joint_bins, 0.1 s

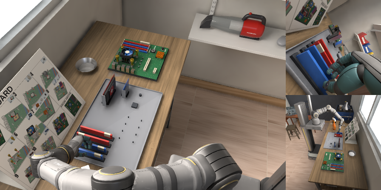R joints -42 70 -46 82 -5 67 100, 474 -63 50, -29 -26 -92, 0 -96 27, 15, tips 13 26 104, 20 53 105, 5 53 105. Torso joints 583. Base. Camera 157 344 926, 18 -63 -76, -95 -31 3

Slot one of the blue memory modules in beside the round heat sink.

128 129 128 127 128 128 129 46 128 128 128 128 128 128 128 128 128 128 128 128 128
